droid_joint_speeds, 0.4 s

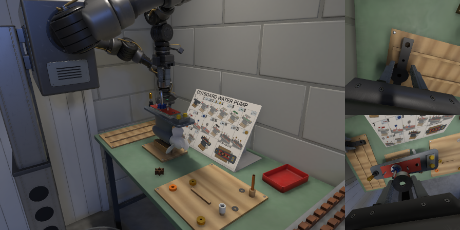R joints 113 9 -109 111 -68 15 11, 450 -61 349, 0 0 -100, 3 -100 0, 47. L joints 78 11 -127 47 -52 16 48, 627 240 64, 0 0 -100, -100 -4 0, 42. Torso joints 855. Base. Camera -77 -959 560, 50 80 -34, 84 -54 -3

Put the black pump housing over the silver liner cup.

[-0.08, -0.14, 0.00, -0.11, 0.01, -0.05, 0.03, 0.65, 0.00, 0.00, 0.00, 0.01, 0.00, -0.01, 0.00, 0.62, 0.000, 0.000, 0.000, 0.000]
